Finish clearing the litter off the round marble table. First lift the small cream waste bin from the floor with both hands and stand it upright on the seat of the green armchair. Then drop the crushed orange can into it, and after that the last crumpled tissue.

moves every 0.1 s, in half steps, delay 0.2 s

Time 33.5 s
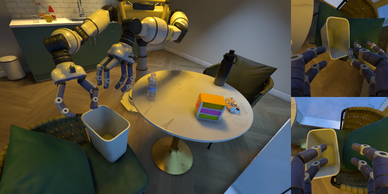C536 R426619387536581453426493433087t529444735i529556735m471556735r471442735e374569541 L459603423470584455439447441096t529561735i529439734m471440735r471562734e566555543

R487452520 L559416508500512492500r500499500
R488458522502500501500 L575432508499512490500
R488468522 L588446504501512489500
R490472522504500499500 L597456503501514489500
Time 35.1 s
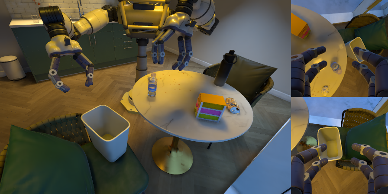C536 R418595405532584456425494434087t529444735i529556735m471556735r471443735e356565547 L537570426478589459409466474096t529561735i529439734m471440735r471561734e621540546

R495492520 L605500497500512492500
R494492523502500501500 L604500499500512492500
R496492524 L606502499501512489500
R496494524504500501500 L607504496501512489500
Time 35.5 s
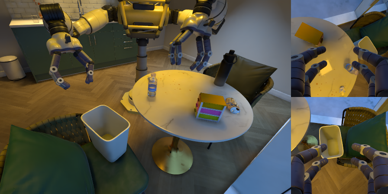C536 R417593409532584456425494434087t529444735i529556735m471556735r471443735e353566548 L560570426480590461405473485096t529561735i529439734m471440735r471561734e634539551

R495494526504500501500 L603502497499512490500e538498518
R496492528504500501500 L601502498499512490500e535500519
R497492532505500503500e490504507 L604506499499512490500e532498518
R494492537505500503500 L605508497499512490500
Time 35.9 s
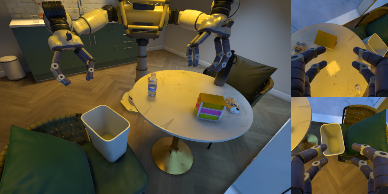C536 R416592415530585457425494435087t529444735i529556735m471556735r471443735e349566550 L584571425483591462402480496096t529561735i529439734m471440735r471561734e644538555

R495496541505500503500 L605510497499512490500
R494496545505500503500 L601512496501514489500
R498498557507500502500 L598516495501514487500
R501498568507502504500 L598524493499512488500
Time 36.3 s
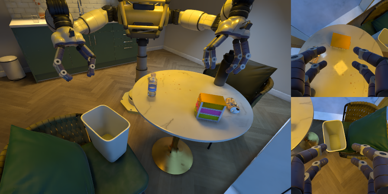C536 R415590424528587458424493435087t529444735i529556735m471556735r471443735e344568553 L607573424485592464401486507096t529561735i529439734m471440735r471561734e652538560

R507500583510502505500 L593534490499512488500
R514504594512502505500e476510519 L580548488499512490500
R522510598512502505500e480514518 L562564484499510490500
R530514597512500505500e487512512 L547576482497506490500
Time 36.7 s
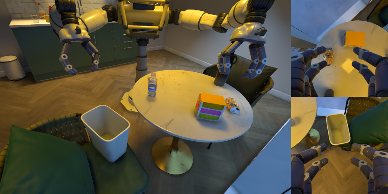C536 R417590443523589461422492438087t529444735i529556735m471556735r471443735e335570560 L630581422487593466402494521096t529561735i529439734m471440735r471561734e655538562

R535516598512500507500e492510509 L534588480498504492500
R539518591512500507500 L521592479498502494500
R536516573512500505500 L507582481
R529514558511500503500 L500568485499500496500
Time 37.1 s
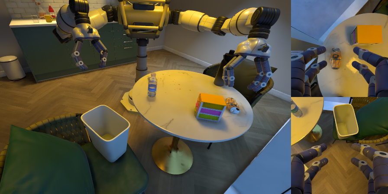C536 R423593462518591463421491439087t529444735i529556735m471556735r471443735e332573563 L638596418489593466403498526096t529561735i529439734m471440735r471561734e655543562

R522512541 L499550488
R516508527506500500500 L497534490
R508504514506500500500 L496516495
R503502503
